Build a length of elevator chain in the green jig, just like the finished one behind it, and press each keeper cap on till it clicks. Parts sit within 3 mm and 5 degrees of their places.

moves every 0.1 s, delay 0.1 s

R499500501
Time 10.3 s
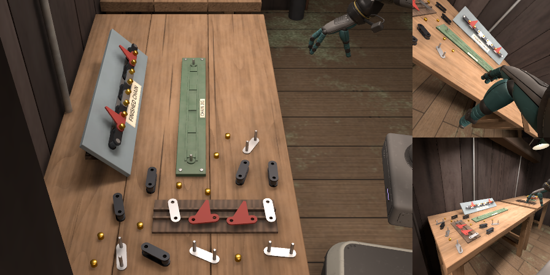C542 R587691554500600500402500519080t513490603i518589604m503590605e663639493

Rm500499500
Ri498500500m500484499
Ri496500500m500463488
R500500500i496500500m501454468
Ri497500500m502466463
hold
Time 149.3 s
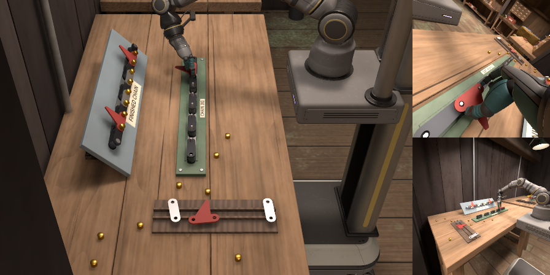C542 R489731591520598505528499404035t512506604i512570605m506538552e540655602

R500501500t500511500i501489499
Rt500504500i500496500
Rt500499500i500501500
Rt500499500
Rt500499500i500502500
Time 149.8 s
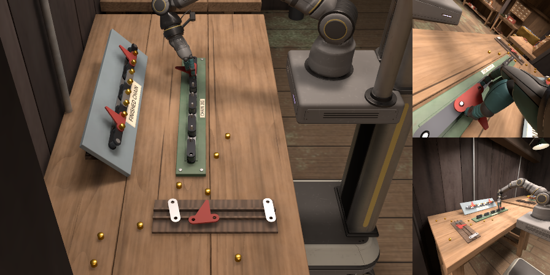C542 R489732591520598505528499404038t512504604i512572605m506538552e540655602

Rt500498500i500502500
Rt500495500i500507500m500500502
Rt500490500i500511500m500499505
Ri500510500
Rt501495500m500500505
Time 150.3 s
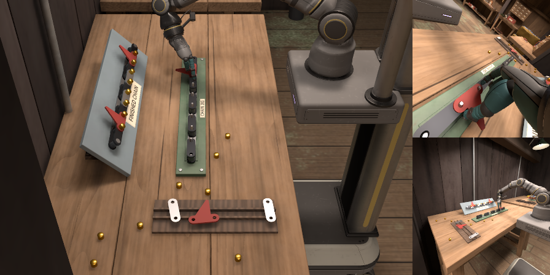C542 R489732591520598505528499404047t512498605i512580606m506537555e540655602

R500499500m500500505
R500492499500501500500m500500504
R501484495500503501500m500500503
R501481482500509501500
R502484467500515502500t500502500i500499500
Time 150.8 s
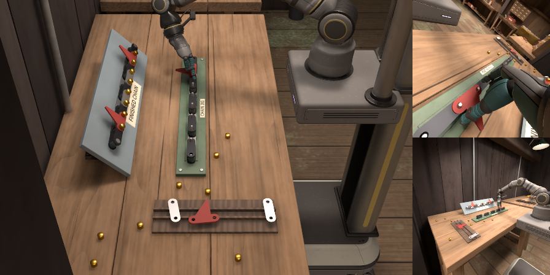C542 R489729590519598505527499404054t513493604i512584605m506537562e542652601

R503490449499520502500t500508500i500493500e516470483
R505495438499523503500t500512500i500491500
R507498431499524503500t500511500i500493499
R509499430500525503500t500510500i500493499
R511499430500525503500t500511500i500491500
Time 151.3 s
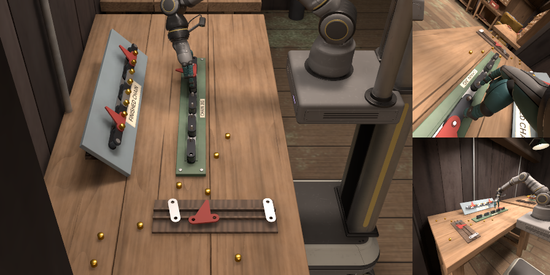C542 R490726568517599499498500400036t513506605i512573606m506537562e548640594

R513499431500525502500t500509500i500489500
R515499431500524502500t500508500i500495500
R517499432501524503500t500501500i500495500
R518499432501524503500t500502500
R520499433501525503500t500503499i501494499
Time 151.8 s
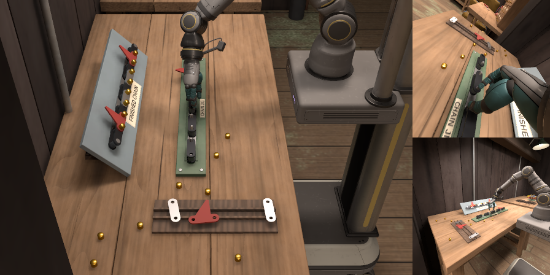C542 R496726539513599495465500406021t513516605i512562606m506537562e557632584

R521499434501525503500t500502500i500499500
R523499434501524503500
R525500435502524502500
R526500436502524502500
R525499441501523502500
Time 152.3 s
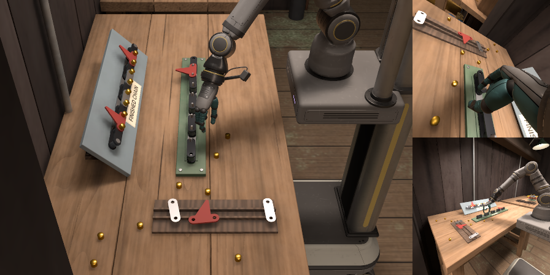C542 R504726515508600494438501422018t513518605i513560606m506537562e563629574

R524498445501521502500
R525498449501519502500e548509441
R527498449501519502500e555516441
R528498448501520502500e560524443
R531498445501521502500e566535443
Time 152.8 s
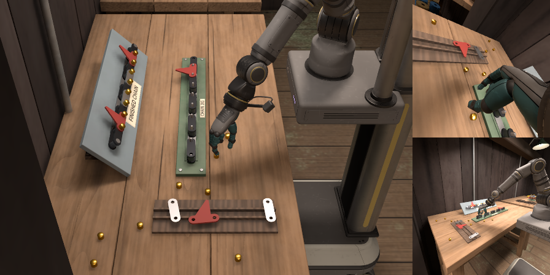C542 R513726493505600495418502443018t513518605i513561606m506537562e579631551

R534497441502523502500e568546446
R538496439502524503500
R541498438502525502500
R541505442502525502500
R539513447502524501500
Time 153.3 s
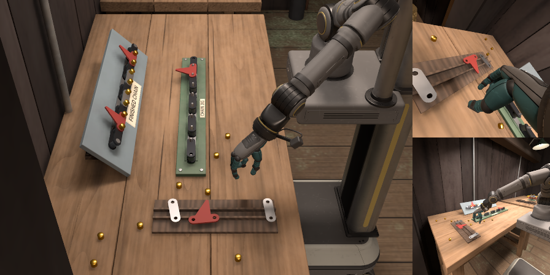C542 R528726467501600498403501475018t513518605i513561606m506537562e606653527

R531518460502521501500
R523518472501517500500
R513513485501511500500
hold
hold
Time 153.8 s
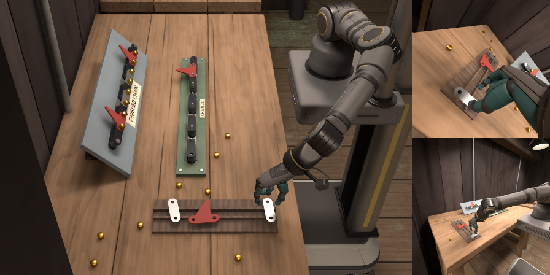C542 R539732453500600500400500500018t513518605i513561606m506537562e606669521

hold
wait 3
R499499502
R498499502
hold
hold
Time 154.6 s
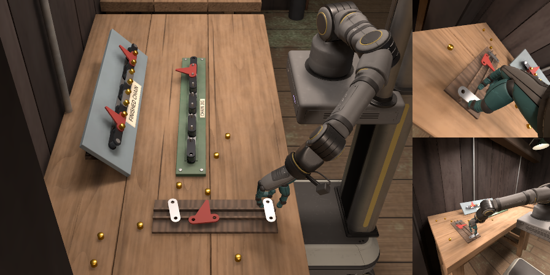C542 R539732453500600500400500501018t513518605i513561606m506537562e606669521

hold
hold
R500506502
R500513502499499500500
R500516502
R499514501t500501500i500499500
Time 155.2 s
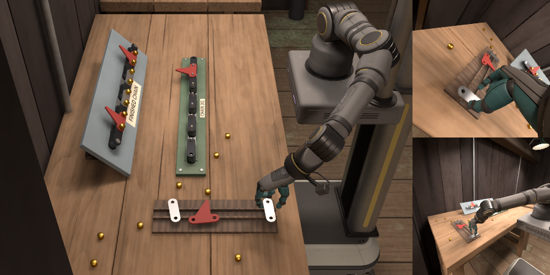C542 R539734453500600500400500500018t513518605i513561606m506537562e606670521

R499510501
R499506501
hold
hold
R499500501t500504500i500496500
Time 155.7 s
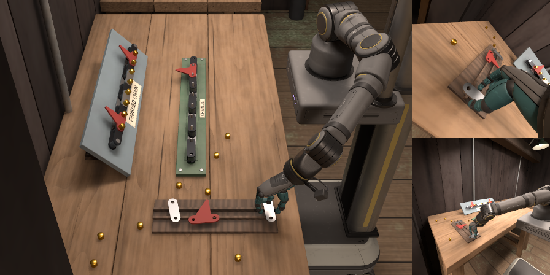C542 R539738453500600500400500500017t513519605i513560606m506537562e606671521

Rt500506500i500494500
Rt499506500i500493500
Rt499506500i500493500
Rt500504499i501495499
Rt501510497i502490497m500500498
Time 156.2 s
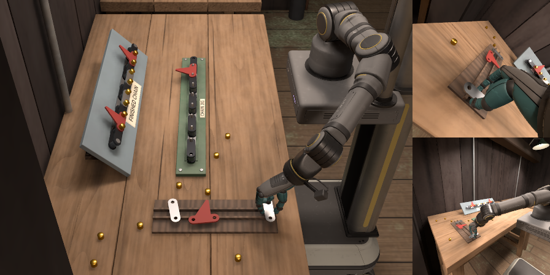C542 R539738453500600500400500500010t512523605i512555606m506537562e606671521

Rt502515495i503486495m500500497
Ri502486495
Rm500500497
hold
Rm500500497
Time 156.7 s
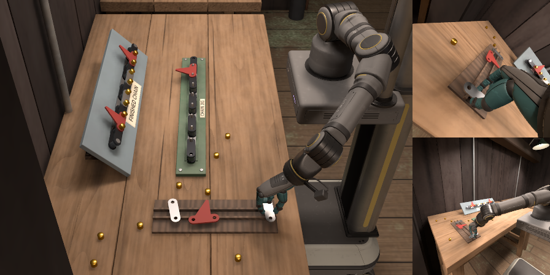C542 R539738453500600500400500500009t513524605i513554606m506537559e606671521

hold
hold
R499486502m500500498
R498474506
R493464517
